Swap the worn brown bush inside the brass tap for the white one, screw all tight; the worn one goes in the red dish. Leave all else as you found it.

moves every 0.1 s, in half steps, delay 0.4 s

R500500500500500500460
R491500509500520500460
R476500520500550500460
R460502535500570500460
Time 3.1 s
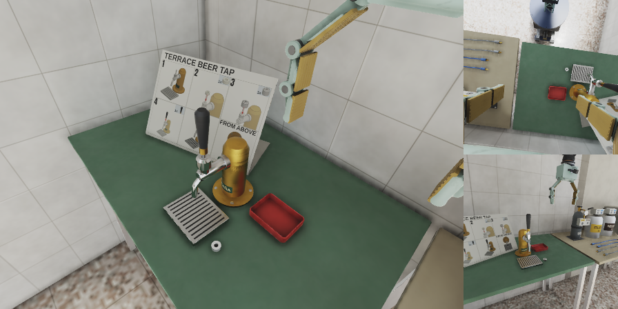C541 R542546306500600500434500575176e466402238

R446502548500574500460
R439502555500574500460
R436502555500572500460
R437502553502570501460
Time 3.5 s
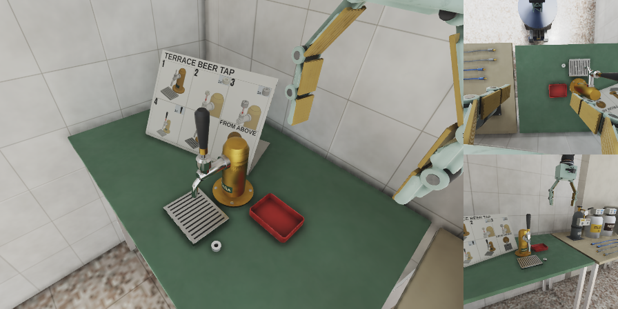C541 R537546310500600500459500591139e464402239

R437502553502570501460
R436502552502572501469
R437504553502572501500
R437504553502572501500
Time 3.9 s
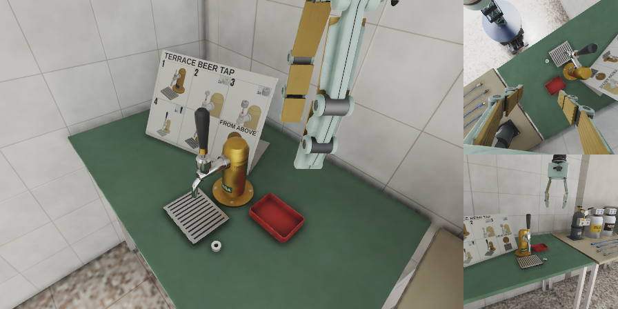C541 R525546321501600500510500599081e457402245

R437504553502572501500
R437504553503572502500
R439504555503572502500
R439504555502570501500
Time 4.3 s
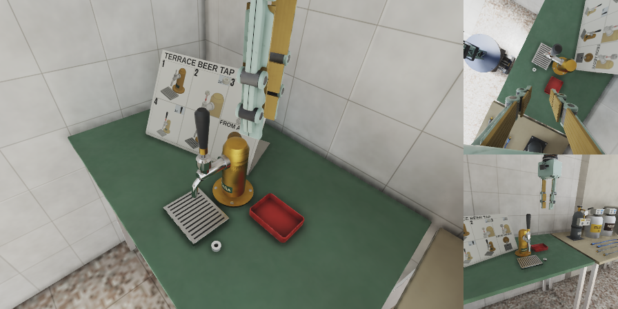C541 R512547332501600499559500581050e451402251

R442502550502572501500
R452502539502576501500
R465502529503578502500
R476502523503578502500
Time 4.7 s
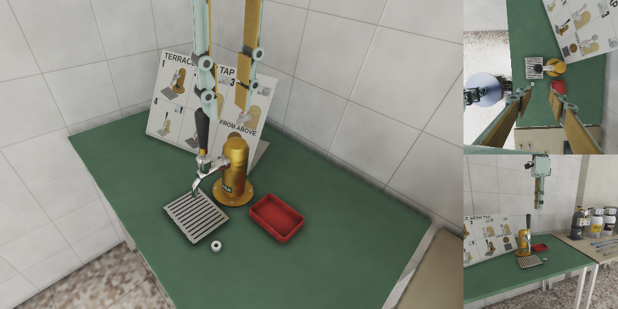C541 R499548343501600499591499541050e446403257

R488500513502564501500
R497498505502536501500
hold
hold
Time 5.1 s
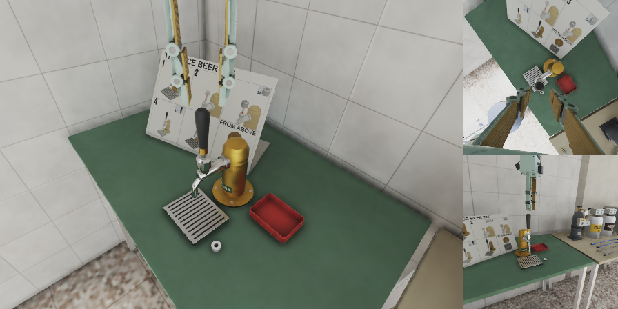C541 R491548350501600499599499487050e442405260

hold
R500516503
R499532504
R499554504
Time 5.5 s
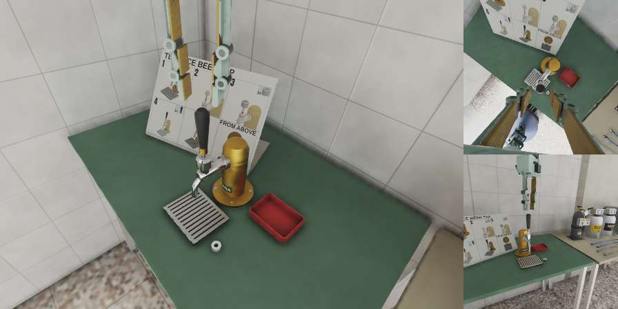C541 R490548351500600500596500471050e442405261

R499560502502500501500
R500556500502500501500
R500544500
R500528500
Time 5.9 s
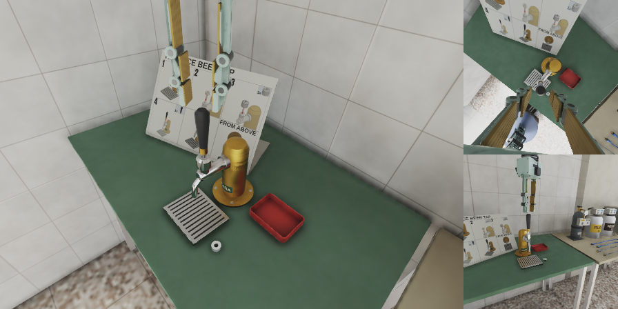C541 R490554351500600500596500471050e443407263

R500516500
R500506500
hold
hold
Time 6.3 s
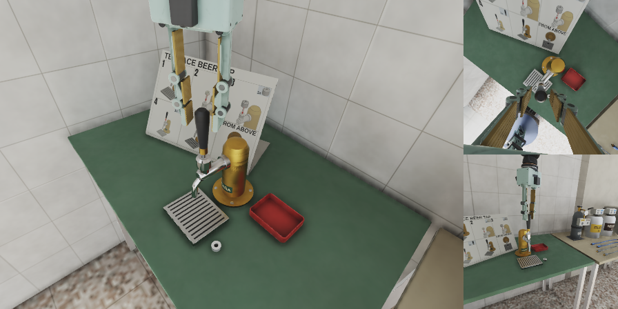C541 R490564351499600500596501471050e446410267

R498500499500500500468
hold
R500500500
hold
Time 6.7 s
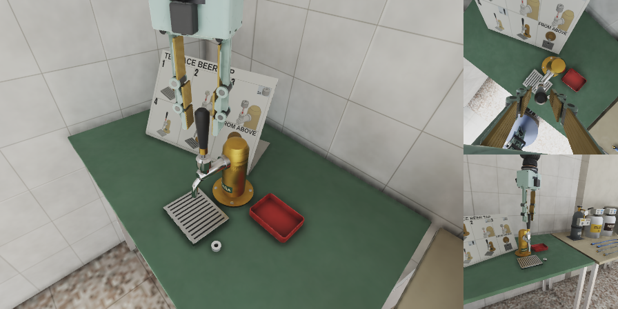C541 R490565351499600500596501471050e446411267

hold
hold
R500498500500494500500
R500498500500466500500
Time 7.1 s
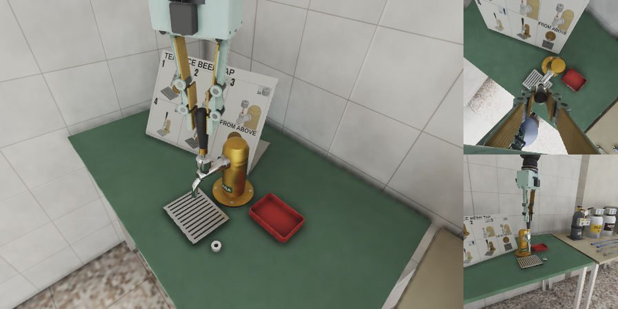C541 R490565351499600500596501471027e446411267

R500498500500434500500
R500498500500418500500
R500498500500416500500
R500498500500416500500
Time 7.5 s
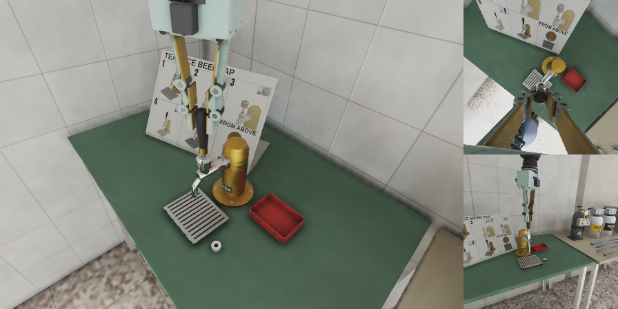C541 R490565351500600500598501480027e446411267

R500498500500416500500
R500498500502416501500
R500498500502416501500
R500498500501416498500
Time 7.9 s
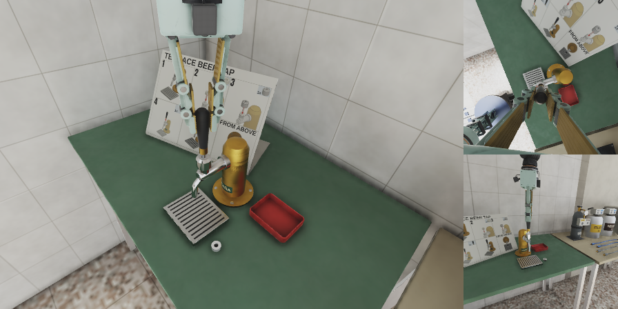C541 R490565351499600500592501538027e446411267

R500498500501418498500
R500498500502418501500
R500498500502416501500
R500498500503416500500
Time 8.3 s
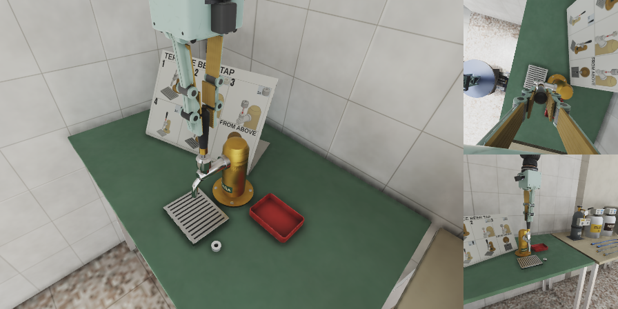C541 R490565351500600500554500584027e446411267

R499498502503416500500
R499498502503418500500
R500498500503418500500
R500498500503416500500
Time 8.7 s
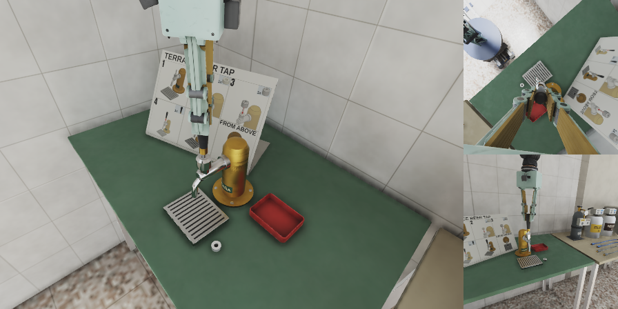C541 R490565351499600500497500600027e446411267

R500498500503416500500
R499498502502416501500
R499498502502418501500
R499498502502418501500
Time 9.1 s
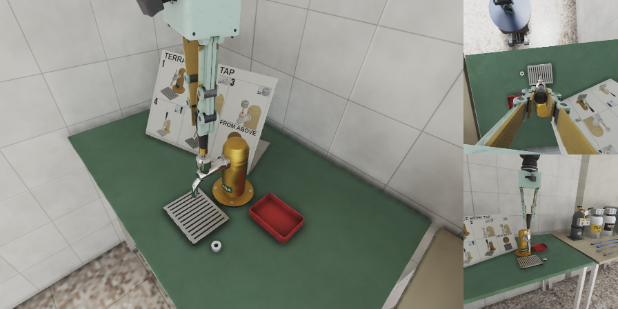C541 R490565351500600500440500580027e446411267

R500498500502416501500
R500498500502416501500
R499498502502418501500
R499498502502418501500
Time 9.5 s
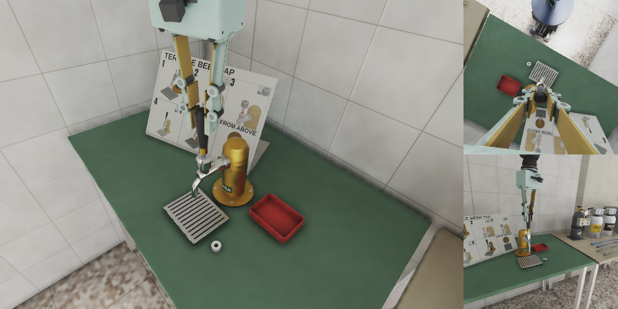C541 R490565351500600499405500533027e445411268

R499498502502416501500
R500498500502416501500
R500498500502416501500
R499498502502418501500
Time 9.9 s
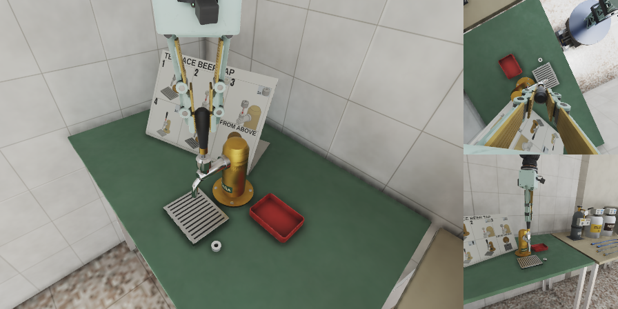C541 R490565351500600500404500473027e445411267

R499498502502418501500
R499498502500416500500
R500498500500416500500
R500498500500416500500
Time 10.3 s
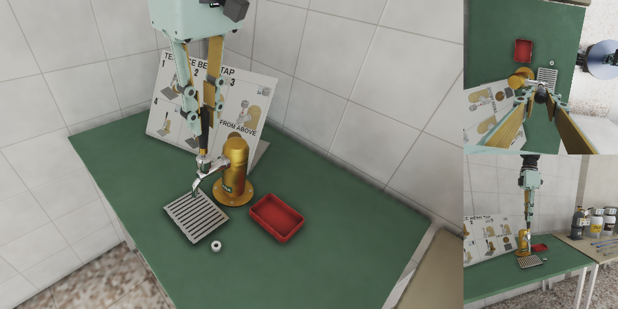C541 R490565351500600500436500423027e445410267

R500498500500416500500
R499498502500416500500
R499498502500418500500
R500498500500418500500
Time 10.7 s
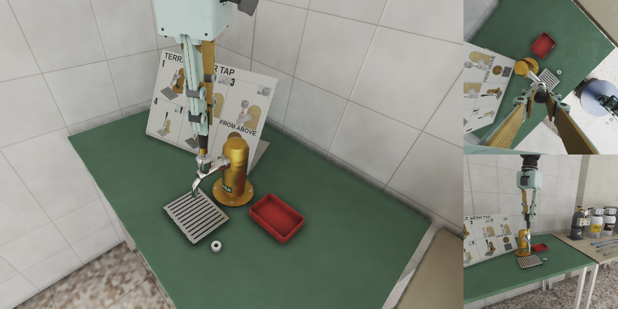C541 R490564351500600500492500400027e446410267

R500498500500416500500
R500498500500422500510
R499498502500450500500
R500498500500488500500
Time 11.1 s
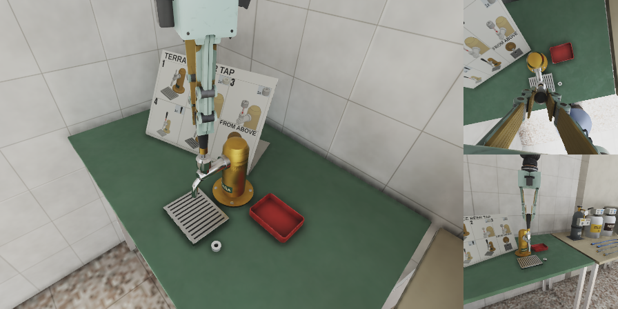C541 R490564351500600500550500413027e446410267

R500498500500534500500
R498500499500568500500
R500502500500584500500
R500500500500584500500
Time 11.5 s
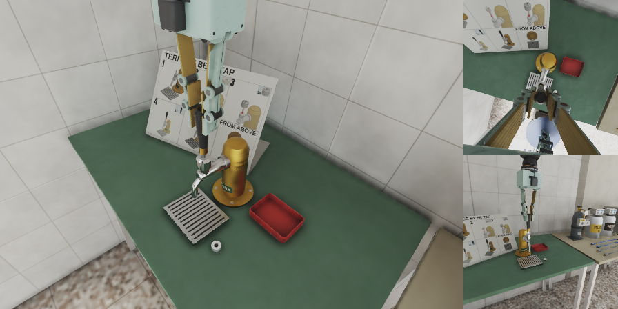C541 R490564352500600500577500436037e446410267

R500500500500584500500
R500500500500584500500
R500500500500584500500
R500500500500582500500
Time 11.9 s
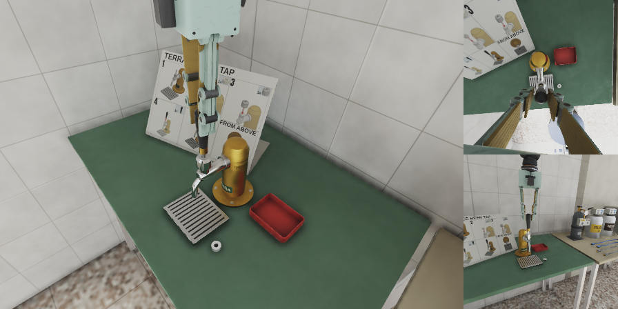C541 R490564351500600500534500406037e446410267

R498500499500582500500
R500500500499582502500
R500500500499584502500
R500500500500584500500
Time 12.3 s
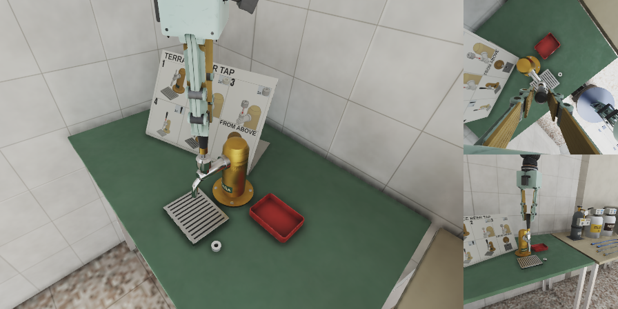C541 R490564351500600501474500403037e445410267

R500500500500582500500
R500500500500582500500
R500500500500584500500
R500500500500584500500
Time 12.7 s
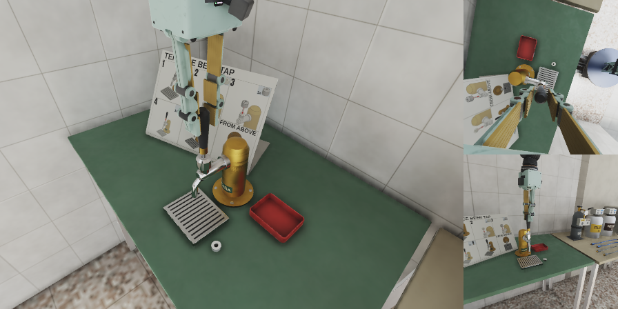C541 R490564351499600500424500435037e446410267

R500500500499582502500
R500502500499582502500
R500500500500582500500
R500498500500582500500
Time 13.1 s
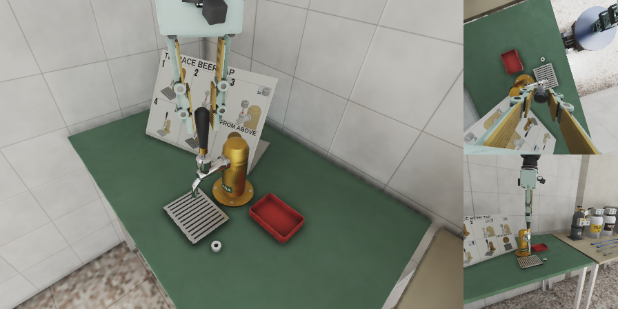C541 R490564351500600501401500490037e445410267

R500500500500584500500
R500502500499584502500
R500500500499582502500
R501498498500582500500
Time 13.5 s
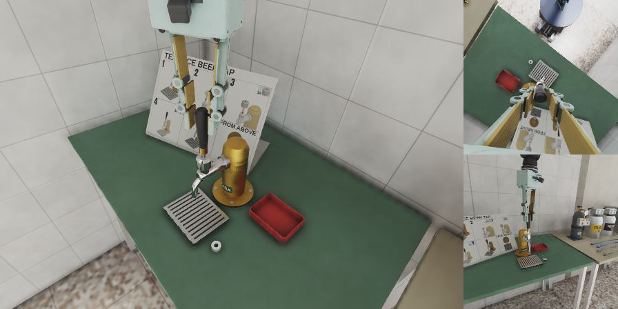C541 R490564351500600501412499547037e446410267

R500500500500582500500
R500500500500584500500
R500500500500584500500
R500500500500582500500
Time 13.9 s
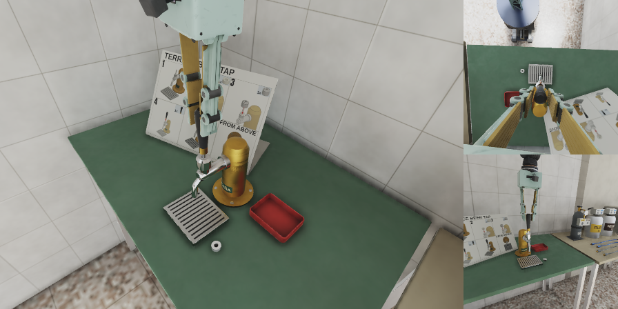C541 R490564351499600500454499589037e446410267

R500500500500582500500
R500502500499584502500
R500500500499584502500
R500498500500582500500
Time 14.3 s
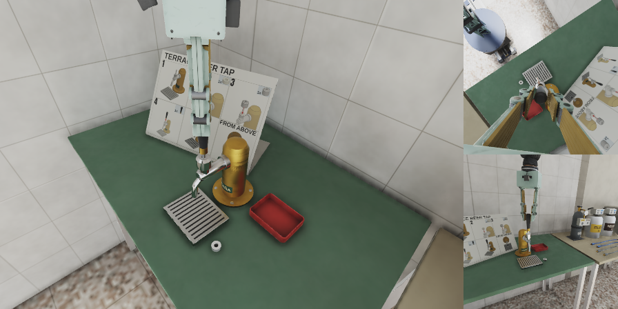C541 R490564351500600501513499599037e446410267

R500500500500582500500
R500500500500582500500
R500500500500582500500
R500500500499584502500
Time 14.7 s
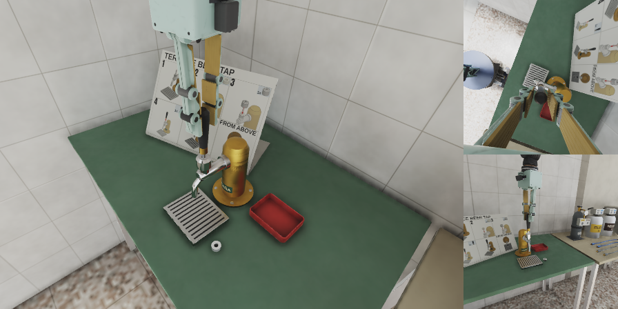C541 R490564351499600500567500574037e446410267

R500500500499584502500
R500500500500582500500
R500500500500574500487
R500498500500546500500
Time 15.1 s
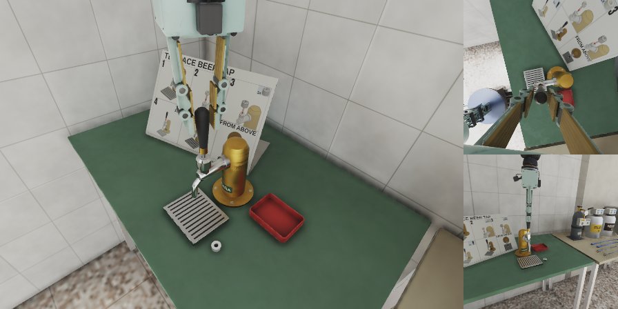C541 R490564351499600501597500523037e446410267

hold
hold
hold
R500502500500500500496
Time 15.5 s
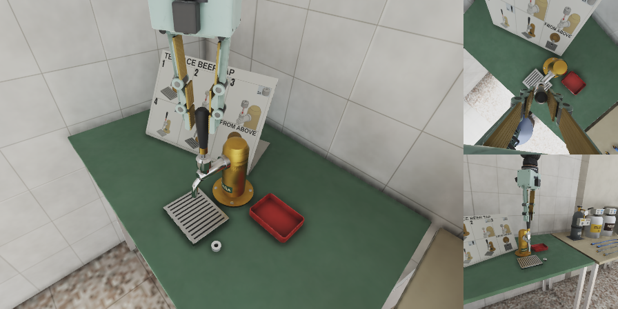C541 R490564351499600501596501473028e446410267

hold
hold
R500500500500466500500
R500500500500432500500
R500500500500416500500
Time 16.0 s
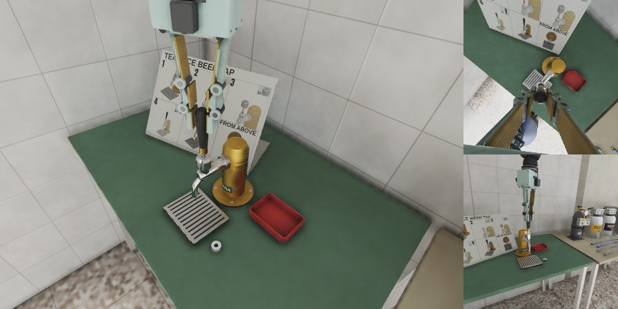C541 R490564351499600501596501473027e446410267

R500500500500416500500
R500500500501418498500
R500500500501418498500
R500500500501416498500
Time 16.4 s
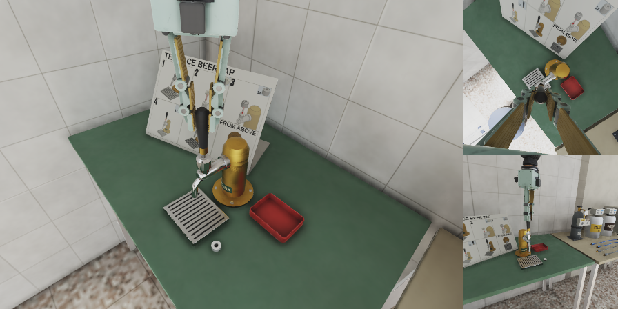C541 R490564351499600500599501511027e446410267

R500500500500416500500
R500500500501416498500
R500500500501418498500
R500500500501418498500
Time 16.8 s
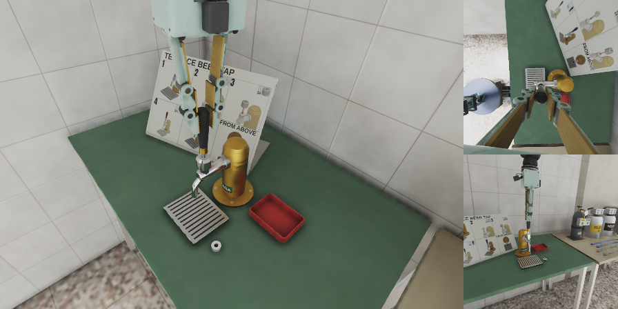C541 R490564351499600500576500565027e446410267

R500500500500416500500
R500500500500416500500
R500500500500416500500
R500500500503418500500
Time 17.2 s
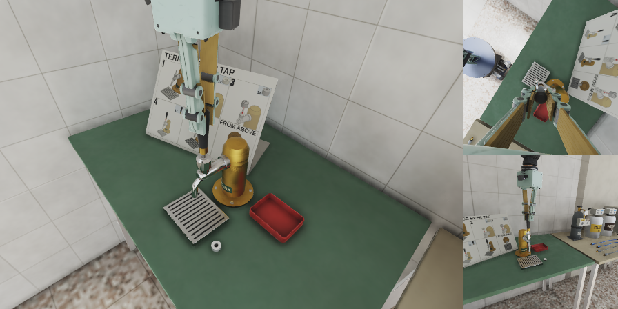C541 R490564351500600500525500597027e446410267

R499500502502418501500
R500500500502418501500
R500500500500416500500
R500500500503416500500
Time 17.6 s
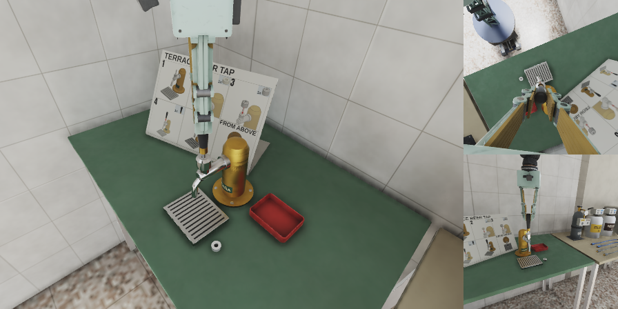C541 R490564351500600500466500594027e446410267

R499500502503418500500
R500500500502418501500
R499500502500416500500
R500500500500416500500
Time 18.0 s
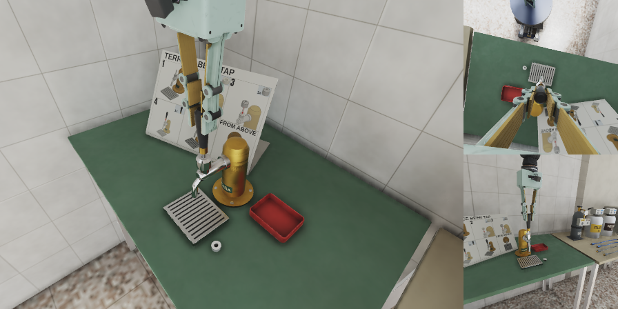C541 R490564351500600500418500558027e446410267

R500500500500418500500
R500500500500418500500
R499500502500416500500
R499500502500416500500
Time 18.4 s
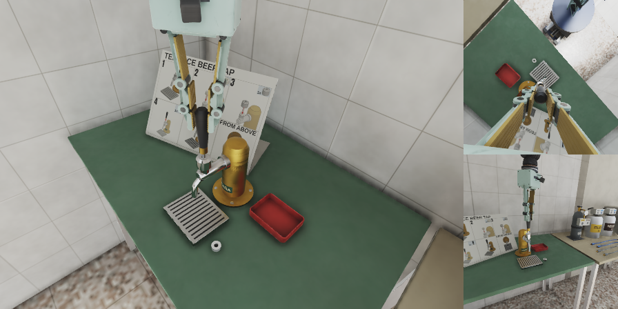C541 R490564351500600500400500501027e446410267

R500500500502418501500
R500500500503418500500
R500500500503416500500
R499500502501416498500
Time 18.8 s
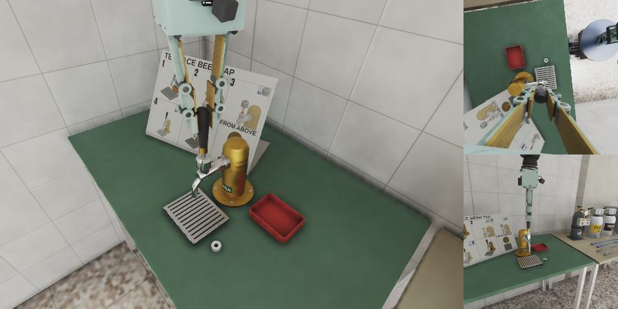C541 R490564351499600500417499444027e446410267

R499500502501416498500
R499500502501418498500
R500500500501418498500
R500500500502416501500
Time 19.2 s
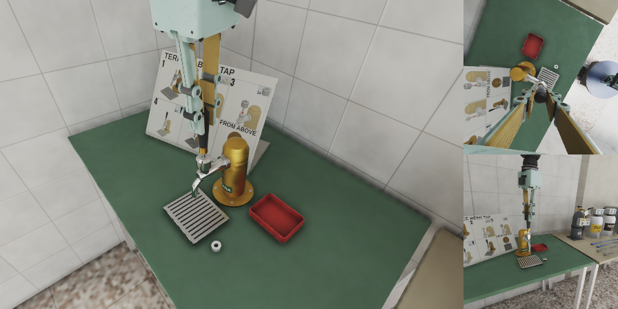C541 R490564351499600500463500407027e446410267

R500500500502416501500
R499500502502418501500
R499500502501418498500
R500500500503422500510
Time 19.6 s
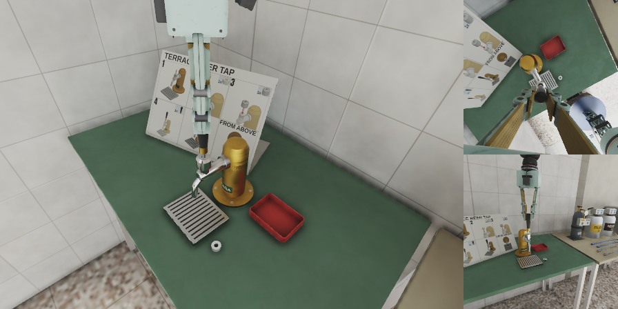C541 R490564351500600500522500403027e446410267

R500500500503450500509
R500500500502488501500
R499500502500534500500
R500500500500568500500
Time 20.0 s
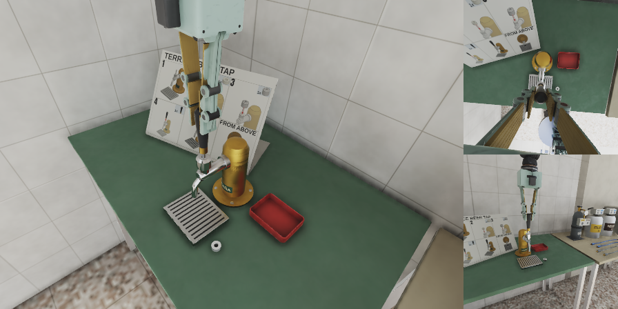C541 R490564351500600500573500431027e446410267

R500500500500582500500
R501500498500584500500
R501500498499584502500
R498500499499584502500
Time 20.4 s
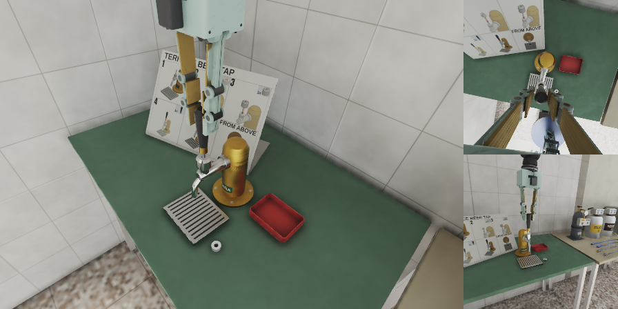C541 R490564352500600500561500421037e445410267

R500502500500584500500
R499500502500584500500
R500500500500582500500
R500500500500582500500
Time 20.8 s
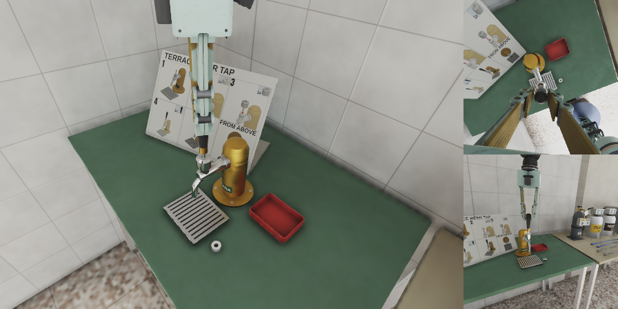C541 R490564351499600500505500400037e446410267

R500500500500582500500
R500500500499584502500
R500500500499584502500
R500500500500584500500
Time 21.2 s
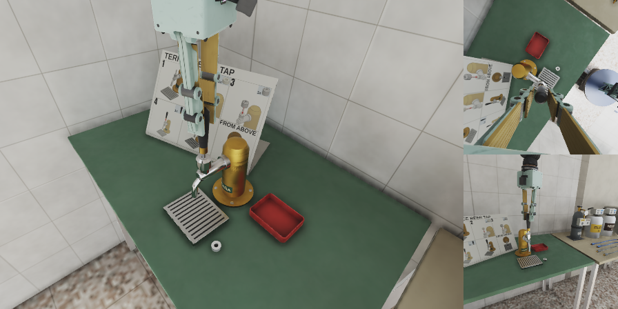C541 R490564351500600501447500415037e446410267

R500500500500582500500
R500500500500582500500
R500500500499582502500
R500500500499582502500
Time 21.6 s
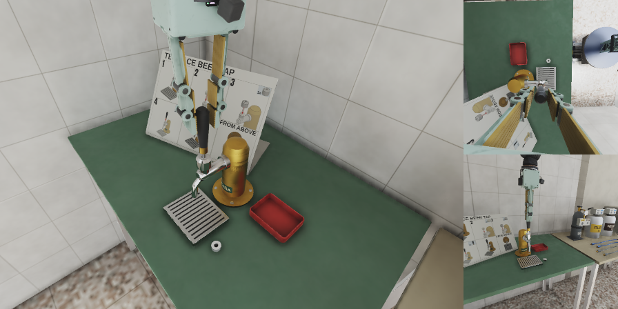C541 R490564351499600501408500460037e446410267

R500500500500584500500
R500500500498584499500
R498500499500582500500
R500500500500582500500
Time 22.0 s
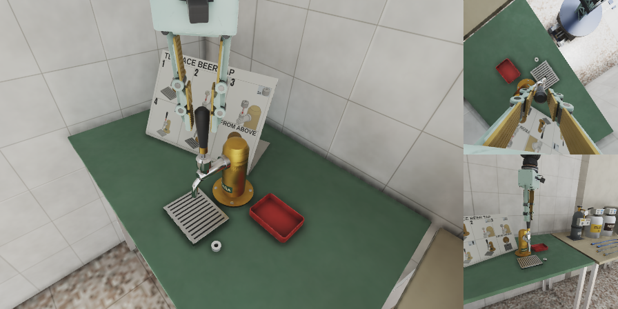C541 R490564351499600501402499519037e446410267

R500500500499584502500
R500500500499584502500
R500502500500582500500
R500500500500582500500
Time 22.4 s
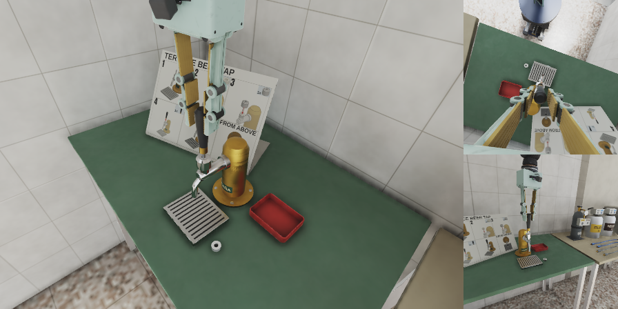C541 R490564351500600501430499571037e445410267

R500498500500582500500
R503500500500584500500
R500500500500584500500
R499500502499582502500
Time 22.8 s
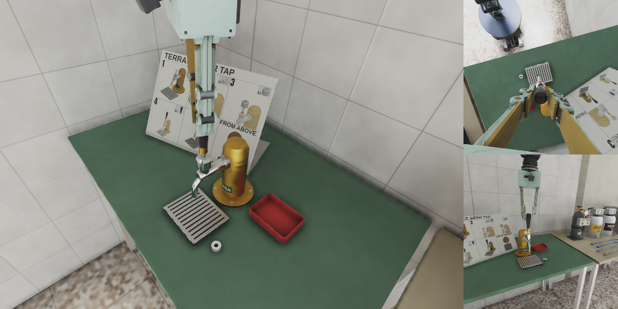C541 R490564351500600501483499598037e445410267

R500500500499582502500
R500500500500584500500
R500500500500584500500
R500500500500582500500
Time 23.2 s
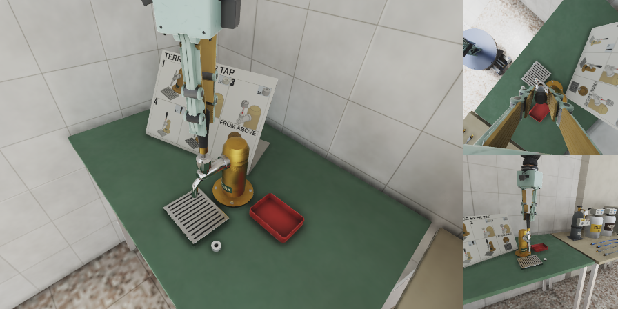C541 R490564351499600500542500591037e446410267

R500500500500582500500
R500500500500582500500
R500500500500584500500
R500500500500584500500
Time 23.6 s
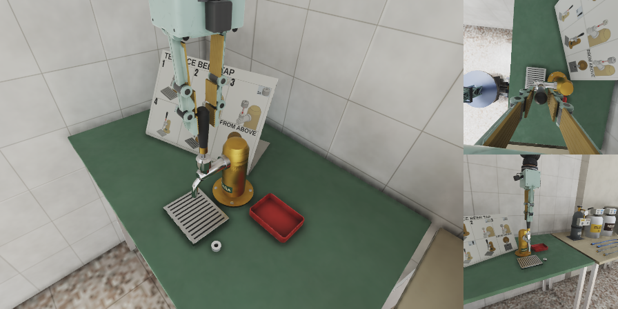C541 R490564351499600500586500551037e446410267

R498500499500574500487
R500500500500544500500
R500500500499516502500
hold
